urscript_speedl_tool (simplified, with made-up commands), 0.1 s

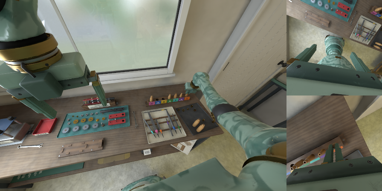R 376 567 570, 3 94 33, 100 0 -9, 8. L -162 193 144, 1 100 1, 95 -1 31, 110. Base. Camera 1349, 0 73 69, 100 0 0

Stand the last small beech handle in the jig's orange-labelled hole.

right: speedl(in_tool([0.006, 0.000, 0.001, 0.00, 0.02, 0.00]), a=5)
right: rq_move(204)
left: speedl(in_tool([0.000, 0.000, 0.000, 0.00, 0.00, 0.00]), a=5)
left: rq_move(0)
set_base([0.000, 0.000, 0.00])
